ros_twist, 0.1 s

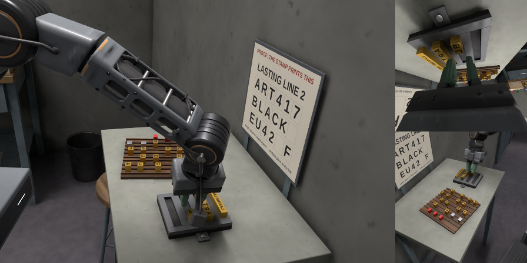R 571 37 924, -7 37 -93, -99 -16 1, 23. Camera 512 -533 1369, 9 89 -45, 99 -6 8

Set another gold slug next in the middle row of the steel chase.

twist: {linear: {x: 0.004, y: 0.075, z: 0.018}, angular: {x: -0.19, y: 0.05, z: -0.70}}
gripper: {position: 0.023}
